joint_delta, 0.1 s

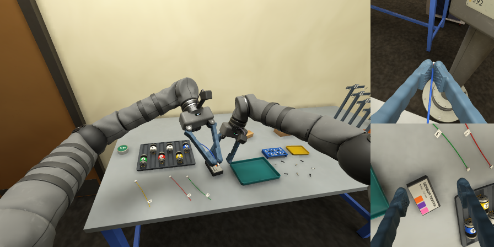R joints 95 7 -103 54 -90 97 -11, 612 23 121, -19 25 -95, -38 87 31, 80. L joints 79 32 -64 89 -81 119 -115, 412 35 295, -65 -56 -51, -63 78 -5, 0. Camera 106 27 599, 81 25 -53, 30 -96 0

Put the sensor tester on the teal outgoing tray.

R516468459518447475500500 L497506506515506494513500
